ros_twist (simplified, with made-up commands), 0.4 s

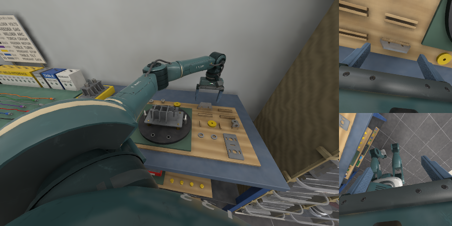R 303 -180 344, 0 0 -100, 0 -100 0, 110. L 604 337 85, 0 0 -100, -64 77 0, 107. Base. Head 49 40. Camera 85 64 439, 50 58 -64, 76 -65 0

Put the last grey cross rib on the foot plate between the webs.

right_twist: {linear: {x: 0.000, y: 0.000, z: 0.000}, angular: {x: 0.00, y: 0.00, z: 0.00}}
right_gripper: {position: 0.110}
left_twist: {linear: {x: 0.003, y: 0.003, z: -0.100}, angular: {x: 0.00, y: 0.00, z: 0.00}}
left_gripper: {position: 0.097}
cmd_vel: {linear: {x: 0.000, y: 0.000}, angular: {z: 0.000}}
head: {pan: 0.00, tilt: 0.00}
